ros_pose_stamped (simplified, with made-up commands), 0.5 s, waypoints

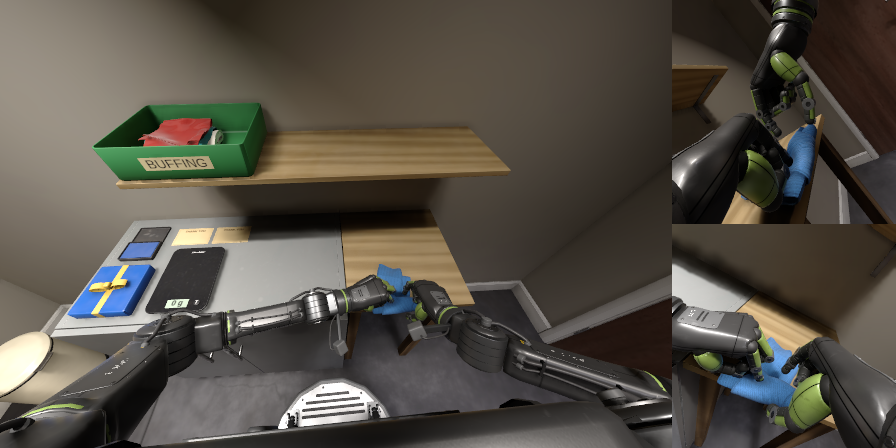R 323 -215 861, 20 20 -96, 98 -9 18, 29, tips 14 16 124, 15 77 125, 7 43 74, -10 40 66, -21 39 60. L 350 -181 824, 16 -66 -73, -16 71 -68, 0, tips 21 -44 80, 17 -48 125, 6 -43 74, -10 -40 66, -22 -38 60. Base. Camera 100 -8 1441, 67 -5 -74, -8 -100 0
right_pose: {position: {x: 0.3231, y: -0.2151, z: 0.8609}, orientation: {x: -0.726, y: -0.673, z: -0.142, w: 0.007}}
right_gripper: {position: 0.0289}
right_thumb: {thumb_x: 0.0145, thumb_y: 0.0163, thumb_z: 0.1239}
right_index: {index_x: 0.0151, index_y: 0.0770, index_z: 0.1255}
right_middle: {middle_x: 0.0066, middle_y: 0.0433, middle_z: 0.0741}
right_ring: {ring_x: -0.0099, ring_y: 0.0402, ring_z: 0.0661}
right_little: {little_x: -0.0215, little_y: 0.0387, little_z: 0.0596}
left_pose: {position: {x: 0.3504, y: -0.1814, z: 0.8238}, orientation: {x: -0.104, y: 0.925, z: -0.363, w: 0.047}}
left_gripper: {position: 0.0000}
left_thumb: {thumb_x: 0.0208, thumb_y: -0.0440, thumb_z: 0.0802}
left_index: {index_x: 0.0172, index_y: -0.0478, index_z: 0.1245}
left_middle: {middle_x: 0.0060, middle_y: -0.0435, middle_z: 0.0741}
left_ring: {ring_x: -0.0101, ring_y: -0.0403, ring_z: 0.0662}
left_little: {little_x: -0.0219, little_y: -0.0384, little_z: 0.0602}
base: {forward: 0.0000, left: 0.0000, turn_left: 0.000}

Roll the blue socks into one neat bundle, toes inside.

right_pose: {position: {x: 0.3145, y: -0.2125, z: 0.8529}, orientation: {x: -0.703, y: -0.671, z: -0.209, w: -0.113}}
right_gripper: {position: 0.0332}
right_thumb: {thumb_x: 0.0151, thumb_y: 0.0141, thumb_z: 0.1239}
right_index: {index_x: 0.0151, index_y: 0.0799, index_z: 0.1254}
right_middle: {middle_x: 0.0066, middle_y: 0.0433, middle_z: 0.0742}
right_ring: {ring_x: -0.0099, ring_y: 0.0406, ring_z: 0.0661}
right_little: {little_x: -0.0210, little_y: 0.0389, little_z: 0.0593}
left_pose: {position: {x: 0.3501, y: -0.1814, z: 0.8222}, orientation: {x: -0.104, y: 0.925, z: -0.362, w: 0.047}}
left_thumb: {thumb_x: 0.0213, thumb_y: -0.0446, thumb_z: 0.0808}
left_index: {index_x: 0.0170, index_y: -0.0454, index_z: 0.1237}
left_middle: {middle_x: 0.0059, middle_y: -0.0437, middle_z: 0.0739}
left_ring: {ring_x: -0.0101, ring_y: -0.0404, ring_z: 0.0665}
left_little: {little_x: -0.0218, little_y: -0.0384, little_z: 0.0601}
